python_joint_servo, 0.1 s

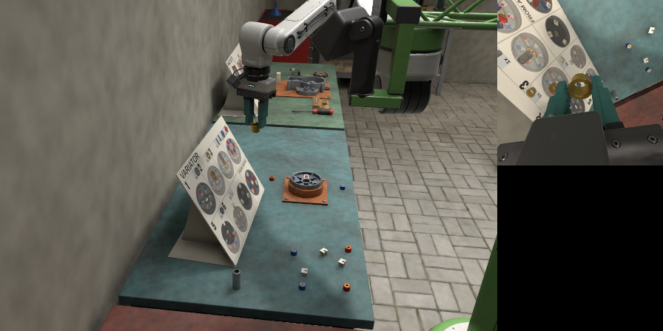R joints 79 118 -86 140 111 -71 172, 678 -97 340, 0 0 -100, -92 40 0, 30. Torso joints 540. Base. Camera 543 1056 799, 12 -88 -46, -99 -14 1
arm.servo_j([1.386, 2.057, -1.501, 2.451, 1.941, -1.240, 3.005])
arm.gripper.move(0.030)
torso.move(0.540)
base.move(0.000, 0.000, 0.000)

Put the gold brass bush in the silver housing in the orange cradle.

arm.servo_j([1.580, 1.987, -1.444, 2.493, 1.925, -1.321, 2.992])
arm.gripper.move(0.000)
torso.move(0.539)
